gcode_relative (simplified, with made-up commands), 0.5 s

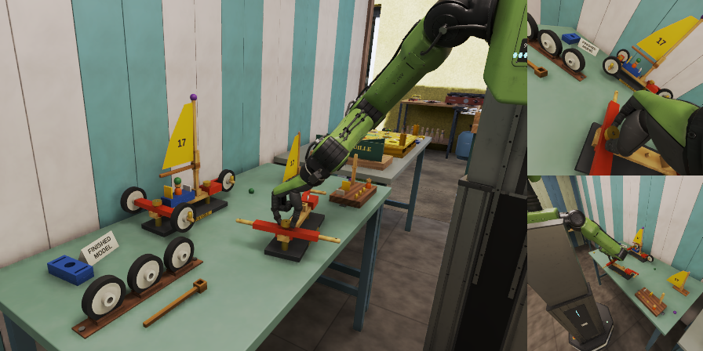R 278 -430 100, -1 1 -100, 24 -97 -1, 11, tips 14 27 125, 17 62 126, 7 45 69, -10 42 62. Base. Camera 915 113 493, -68 -67 -31, -71 70 3

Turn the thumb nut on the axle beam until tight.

G91 G1 X0.0 Y0.0 Z0.0 A0.0 B0.0 C0.0 S18.2
M100 (thumb) -0.7 -24.6 6.5
M100 (index) -3.2 24.1 6.5
